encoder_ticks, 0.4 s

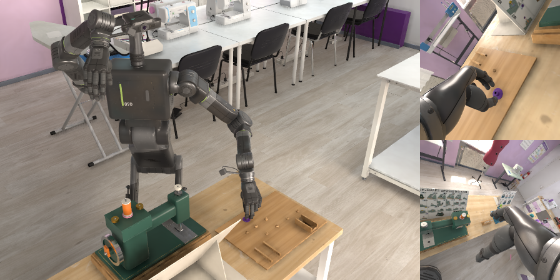R joints 131 2 -79 49 -94 101 -132, 503 9 667, 0 0 -100, 100 0 0, 96, tips 15 -12 123, 21 106 124, 4 106 125, -13 107 122, -28 104 102. L joints -14 47 12 99 37 -55 18, 381 503 45, 0 0 -100, -96 -27 0, 25, tips 15 -27 124, 24 -67 125, 7 -67 125, -10 -40 66, -21 -39 60. Torso joints 372. Base. Camera 1805 440 1280, -85 -5 -52, -6 100 -1
3534,2071,1149,2610,973,3194,543,96,15,-12,123,21,106,124,4,106,125,-13,107,122,-28,104,102,1887,2578,2183,3173,2471,1425,2248,25,15,-27,124,24,-67,125,7,-67,125,-10,-40,66,-21,-39,60,372,0,0,2048

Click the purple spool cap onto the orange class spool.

3534,2071,1149,2610,973,3194,543,96,15,-12,123,21,106,124,4,106,125,-13,107,122,-28,104,102,1894,2565,2168,3150,2461,1445,2241,25,15,-27,124,24,-67,125,7,-67,126,-10,-41,66,-21,-39,60,372,0,0,2048
